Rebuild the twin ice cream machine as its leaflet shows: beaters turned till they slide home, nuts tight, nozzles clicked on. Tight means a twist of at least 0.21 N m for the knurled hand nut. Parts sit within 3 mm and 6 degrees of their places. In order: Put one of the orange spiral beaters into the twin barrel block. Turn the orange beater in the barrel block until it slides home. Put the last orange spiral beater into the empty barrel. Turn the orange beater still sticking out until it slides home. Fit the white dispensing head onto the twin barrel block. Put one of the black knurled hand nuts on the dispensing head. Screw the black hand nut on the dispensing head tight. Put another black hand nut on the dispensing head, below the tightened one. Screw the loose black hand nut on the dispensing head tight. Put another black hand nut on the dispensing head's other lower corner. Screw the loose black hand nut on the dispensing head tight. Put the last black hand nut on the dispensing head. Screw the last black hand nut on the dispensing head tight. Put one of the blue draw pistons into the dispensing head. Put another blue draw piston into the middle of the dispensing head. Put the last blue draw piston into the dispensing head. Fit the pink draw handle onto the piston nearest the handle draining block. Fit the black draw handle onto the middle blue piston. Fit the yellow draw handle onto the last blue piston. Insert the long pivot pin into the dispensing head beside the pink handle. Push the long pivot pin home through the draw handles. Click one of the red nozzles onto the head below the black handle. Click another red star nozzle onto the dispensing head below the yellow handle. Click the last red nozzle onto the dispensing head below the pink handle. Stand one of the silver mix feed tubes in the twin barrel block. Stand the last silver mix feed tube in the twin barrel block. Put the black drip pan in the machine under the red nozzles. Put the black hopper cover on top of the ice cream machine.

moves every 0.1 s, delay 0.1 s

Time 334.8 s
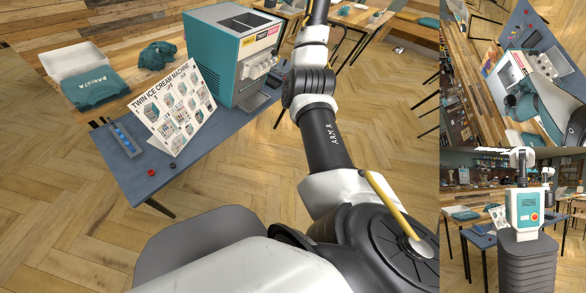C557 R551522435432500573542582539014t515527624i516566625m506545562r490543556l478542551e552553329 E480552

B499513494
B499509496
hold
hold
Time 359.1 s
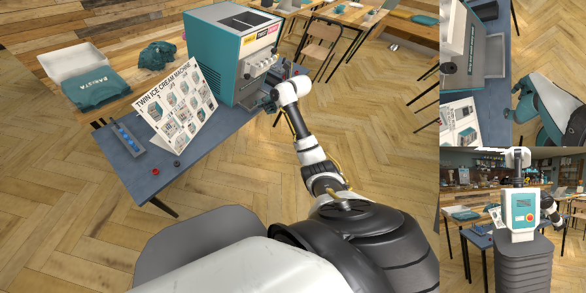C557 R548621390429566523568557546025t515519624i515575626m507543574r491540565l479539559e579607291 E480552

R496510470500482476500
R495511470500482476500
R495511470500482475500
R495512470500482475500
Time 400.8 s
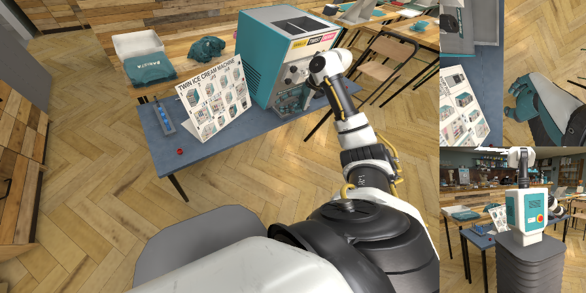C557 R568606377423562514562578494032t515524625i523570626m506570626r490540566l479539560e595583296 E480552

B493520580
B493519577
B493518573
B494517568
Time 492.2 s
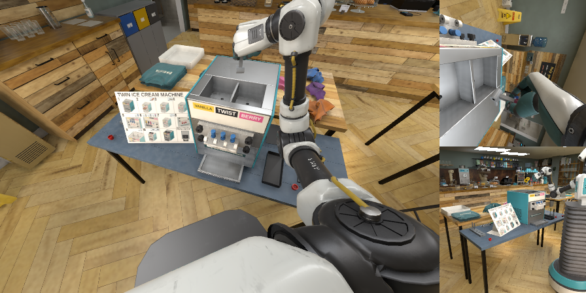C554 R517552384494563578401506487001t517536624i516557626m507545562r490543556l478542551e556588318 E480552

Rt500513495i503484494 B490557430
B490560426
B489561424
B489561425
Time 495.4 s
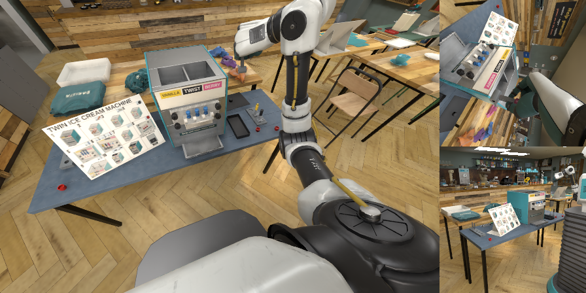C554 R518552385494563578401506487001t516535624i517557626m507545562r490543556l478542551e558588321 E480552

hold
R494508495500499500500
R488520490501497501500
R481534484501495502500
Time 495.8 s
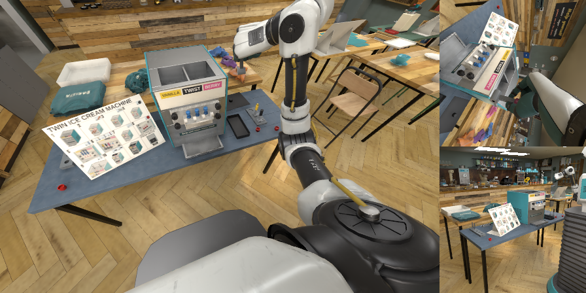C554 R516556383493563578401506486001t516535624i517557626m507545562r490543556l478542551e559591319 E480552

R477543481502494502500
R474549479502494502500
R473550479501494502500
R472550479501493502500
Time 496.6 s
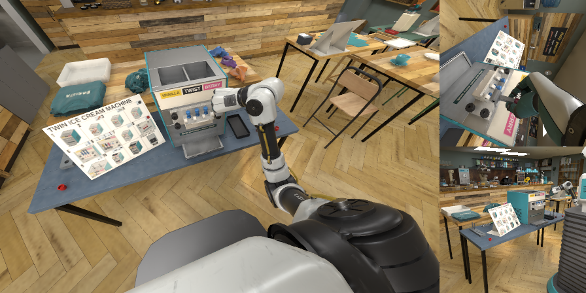C553 R495595368475558577405501469001t516535624i517557626m507545562r490543556l478542551e548621290 E480552

R484529487501496502500
R491515492
hold
hold
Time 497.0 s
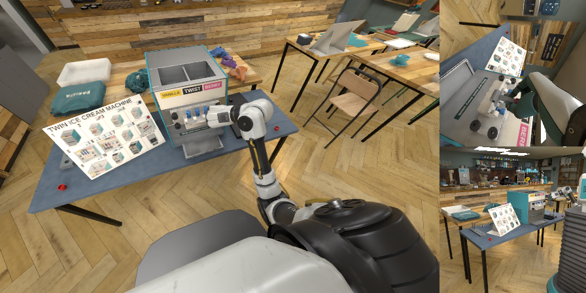C553 R491604365472557577406500466001t516535624i517557626m507545562r490543556l478542551e545625282 E480552

hold
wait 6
R499499498
hold
Rt502513496
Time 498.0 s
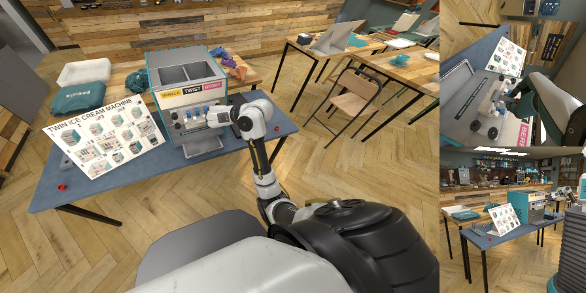C553 R491604365472557577406500466001t516535624i517557626m507545562r490543556l478542551e544625282 E480552

hold
hold
hold
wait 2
R498499503501497501500
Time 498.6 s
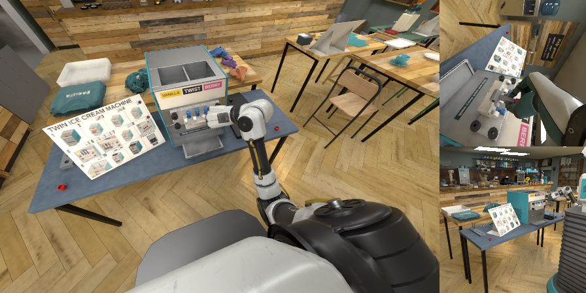C553 R491604365472557577406500466001t516535624i517556626m507545562r490543556l478542551e544625282 E480552

R498499508502495502500
R498499514502494503500
R497499517502495503500
R495499517
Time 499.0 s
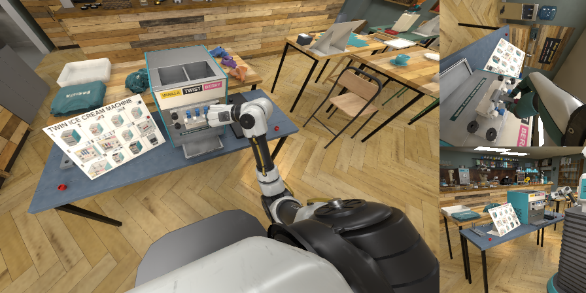C553 R491604369465555576408498460001t516535624i517556626m507545562r490543556l478542551e550623286 E480552

R493499515501498501500
R493498511
R495498508
R498498504
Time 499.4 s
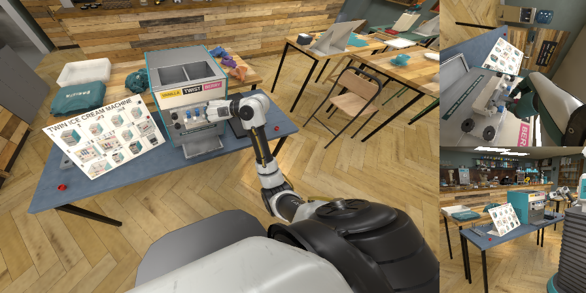C553 R488604375463554575410497457001t516535624i517556626m507545562r490543556l478542551e547621290 E480552

hold
hold
hold
hold
hold
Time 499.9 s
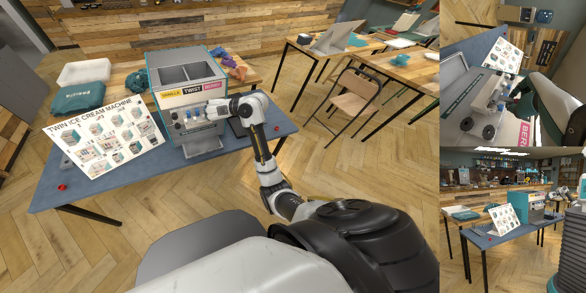C553 R488604376463554576410497458001t516535624i517556626m507545562r490543556l478542551e547621290 E480552

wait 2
R499498499500501500500
R498498500500502499500
R496498501500502499500
R496499502501502498500
R496499503501502499500
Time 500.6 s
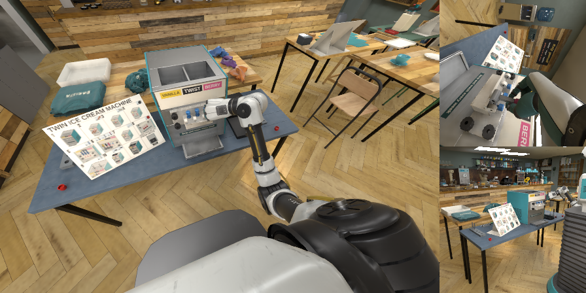C553 R487604376465554576409498459001t516535624i517556626m507545562r490543556l478542551e544622290 E480552

R497498504
R497498505
R498498505
R497499504
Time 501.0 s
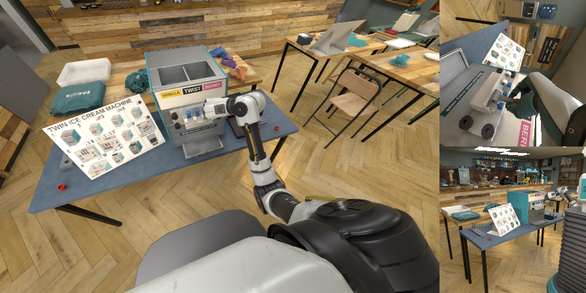C553 R487604379466554577408498461001t516535624i517556626m507545562r490543556l478542551e541621291 E480552

R497498504
R497498504
R497498504
R497499503
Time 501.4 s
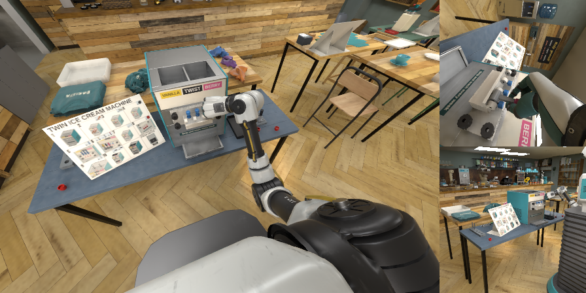C553 R486604381466554577408498461001t516535624i517556626m507545562r490543556l478542551e540620293 E480552

R498499503
hold
R499498500
hold
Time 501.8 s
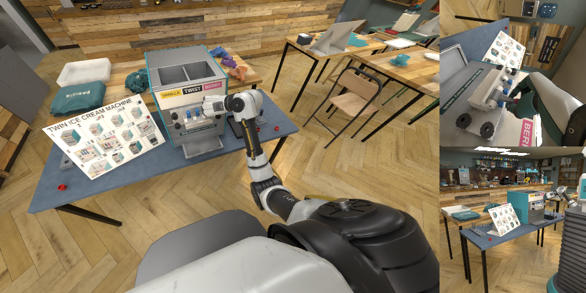C554 R485604382466554577408498461001t516535624i517556626m507545562r490543556l478542551e539620293 E480552

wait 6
R499498499
hold
R499499500
hold
R499498499
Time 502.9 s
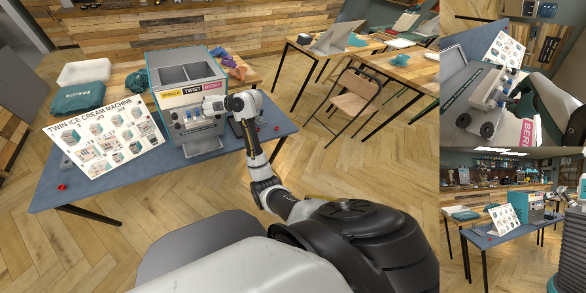C553 R485605383466554577408498461001t516535624i517556626m507545562r490543556l478542551e539620293 E480552

hold
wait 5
R499499499t501507498i501492497
Rt501500500i500499500
Rt500498500i500502500
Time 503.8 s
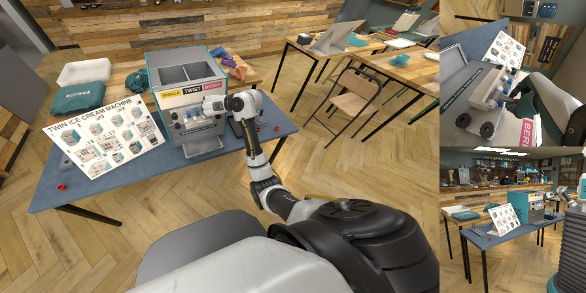C553 R485604383466554577408498461002t516534624i517557626m507545562r490543556l478542551e539620293 E480552

Rt500496500i500504500
R500498498t500493500i499509499m500500502r500499502l500499501
R500497497t499494500m500497504r500500504l501498505
R502494493t499498500i499505500m500498508r500499503l500499504
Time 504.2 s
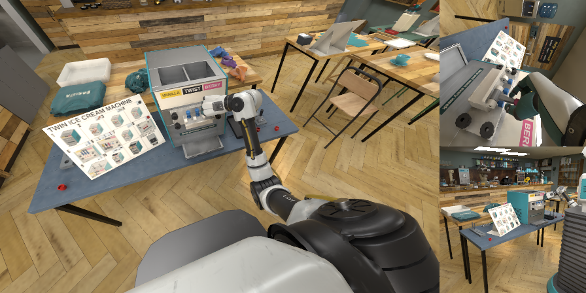C554 R485604382466554577408498461012t516528624i516565625m507545564r490542558l478540552e539620293 E480552

R504492489i499501500m500499504r500498506l500499503
R509488482500501499500m500500503r500498505l500499504
R515489479500505500500m500500502r500499505l501499504
R526503487501514500500i500499500r500500502
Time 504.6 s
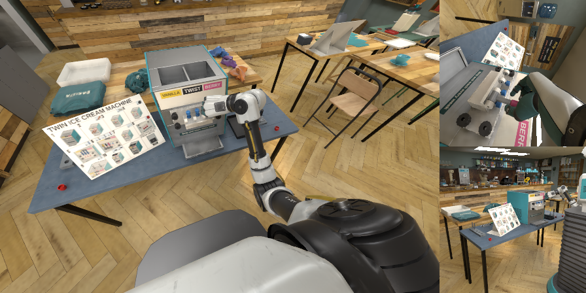C554 R489601377468554578407499463012t515528624i515566625m507543570r490540564l478539558e543621291 E480552

R536522499501523499500m500500502r500500502l501500502
R542533508501528499500m500500502r500500501
R543537512501530499500m500500502
R542537513501531499500m500500502
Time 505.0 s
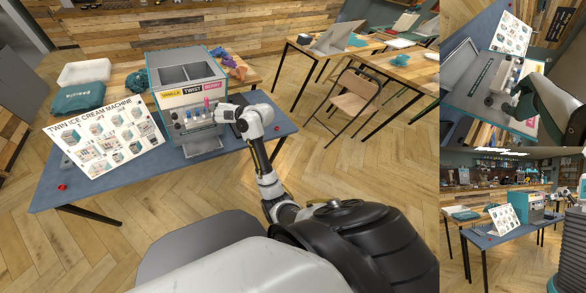C553 R506612379497553584400499497011t515528624i515566625m507543572r490540566l479539560e548627278 E480552

R543539514501532499500
R542537514501531499500m499501502
R543538514501531498500
R543538515502531498500
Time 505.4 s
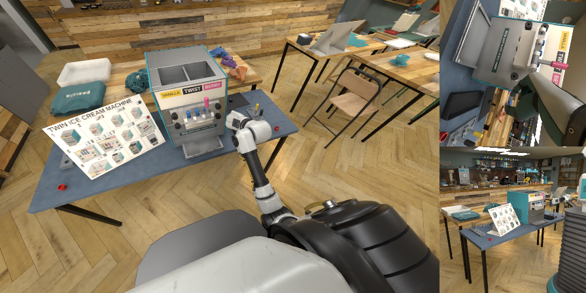C553 R525627385532553578408500538011t515528624i515566625m506543574r490540566l479539560e546630269 E480552

R543539515502532498500
R543539516502531498500
R543538516501531499500
R544538517501531499500
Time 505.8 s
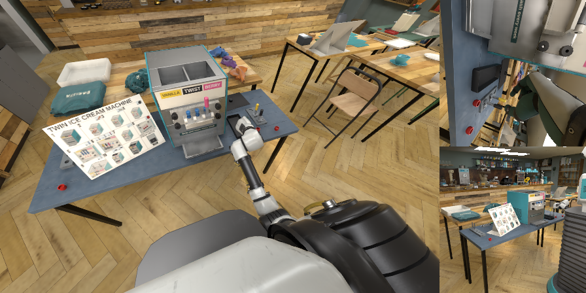C553 R543643391562552559431501573011t515528624i515566625m506544574r490540566l479539560e545629270 E480552

R542536517501530499500
R535530514502525498500
R527521510502519499500
R514511505501511499500
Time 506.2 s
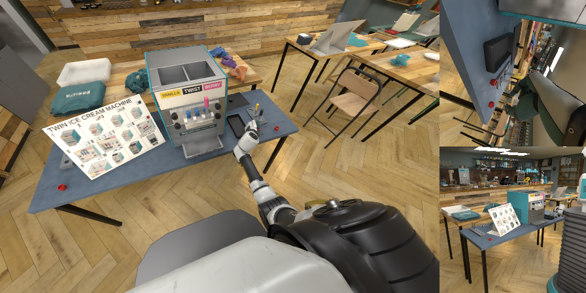C554 R558656395579550535460500592011t515528624i515566625m506544574r490540566l479539560e545626279 E480552

hold
hold
hold
hold
B502500500
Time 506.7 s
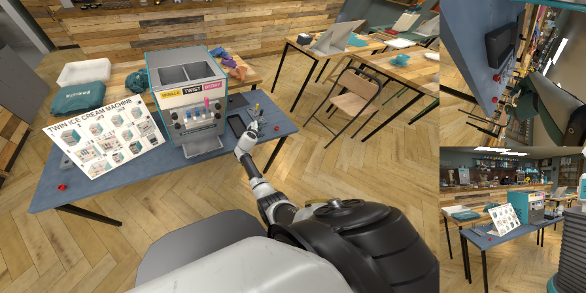C553 R560657396581550531464500593011t515528624i515566625m506544574r490540566l479539560e545626281 E480552

B509499500
B519497500
B529495500
B537494500
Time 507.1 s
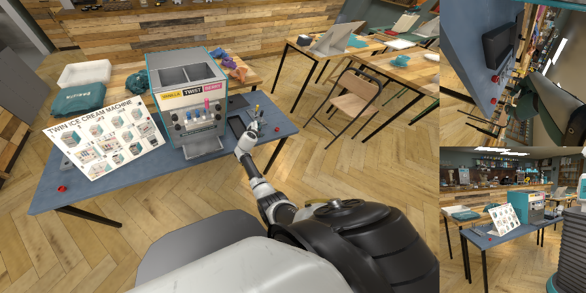C553 R560657397581549532464500593011t515528624i515566625m506544574r490540566l479539560e544626285 E480552

B541494499
B544493499
B544493500
B543493500
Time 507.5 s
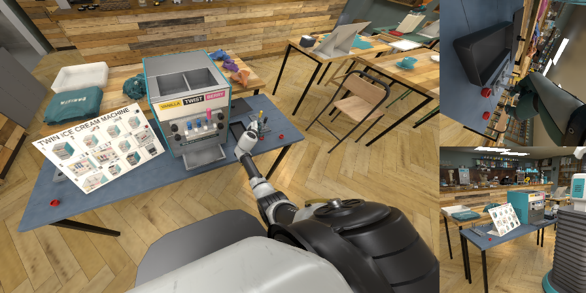C554 R560657396581550531464500593011t515528624i515566625m506544574r490540566l479539560e544626283 E480552

B539494500
B531495500
B523497500
B513498500
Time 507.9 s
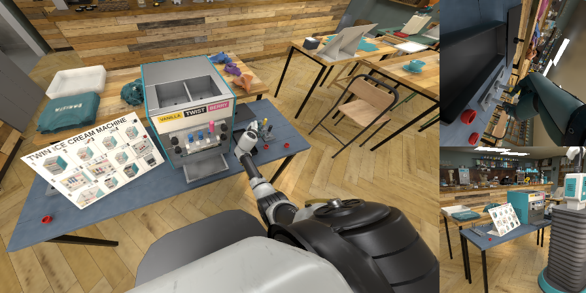C554 R560658395581550531464501593011t515528624i515566625m506544574r490540566l479539560e545626280 E480552

hold
hold
hold
hold
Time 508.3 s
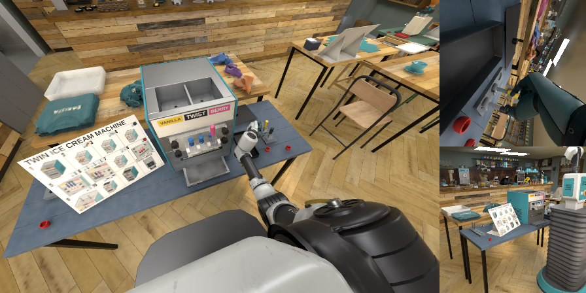C553 R560657395581550532464500593011t515528624i515566625m506544574r490540566l479539560e545626281 E480552

hold
hold
hold
R500498498
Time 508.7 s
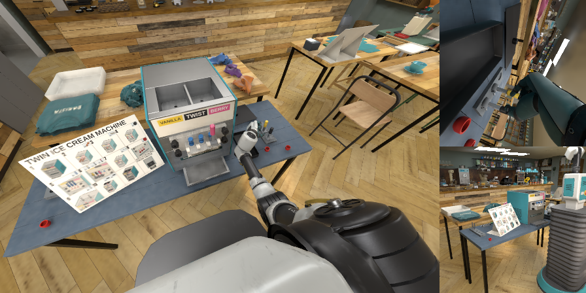C554 R560657396581550531464500593011t515528624i515566625m506544574r490540566l479539560e545626281 E480552

hold
hold
hold
Rt500498500i500502500
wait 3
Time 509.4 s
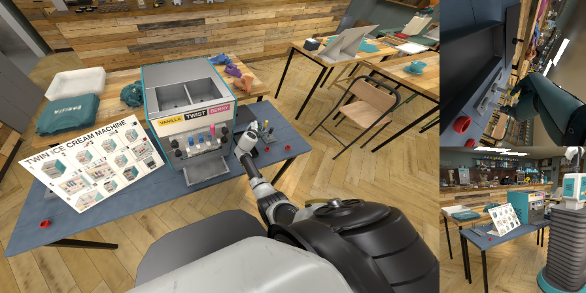C553 R560657396581550531464500593014t515526624i515567625m506544575r490540566l479539560e545626281 E480552

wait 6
R504501500
R510505501500501500500
R517509503500502500500
R521511504500503501500
